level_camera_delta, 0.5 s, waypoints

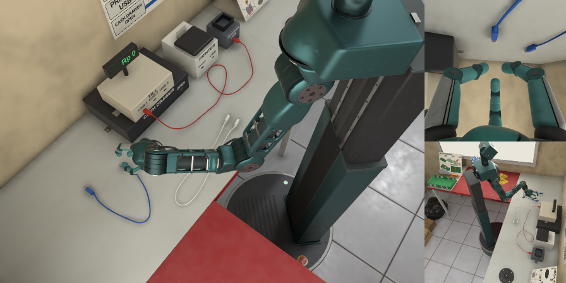R -319 1023 533, -77 61 21, -53 -41 -74, 27, tips 0 -22 152, 19 11 152, -19 11 152. Base. Camera 1918, -3 87 50, 100 3 0

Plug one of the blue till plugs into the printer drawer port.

R488576502502509500501t500500500i500500500m500500500 B500500500
